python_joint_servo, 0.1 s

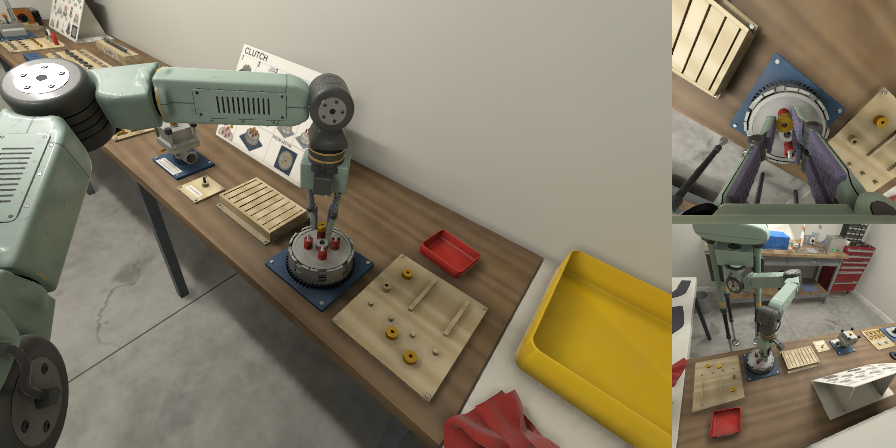R joints -68 107 87 101 73 89 -78, 709 136 106, 0 0 -100, 70 -71 0, 20. Torso joints 619. Base. Camera 378 -246 547, 52 54 -66, 76 -64 8
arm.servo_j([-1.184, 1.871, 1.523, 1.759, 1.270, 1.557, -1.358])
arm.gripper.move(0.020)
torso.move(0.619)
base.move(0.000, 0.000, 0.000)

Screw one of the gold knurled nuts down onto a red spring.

arm.servo_j([-1.181, 1.824, 1.488, 1.758, 1.307, 1.599, -0.820])
arm.gripper.move(0.016)
